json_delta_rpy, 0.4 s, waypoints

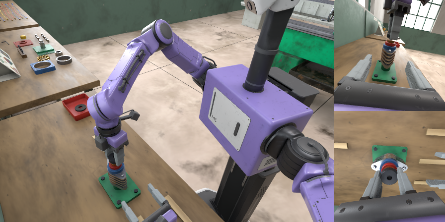R 524 -34 169, -1 0 -100, -50 87 0, 37. L 487 101 120, 28 -96 0, -96 -28 0, 81. Base. Camera 566 435 718, -33 -71 -62, -92 39 4

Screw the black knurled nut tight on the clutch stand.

{"right": {"position": {"x": 1.0, "y": 0.8, "z": -1.2}, "rotation": {"roll": -0.2, "pitch": -0.7, "yaw": -68.9}, "grip": 0.00}, "left": {"position": {"x": 0.4, "y": 1.1, "z": -0.3}}, "base": {"forward": 0.2, "left": 0.0, "turn_left": 0.0}}
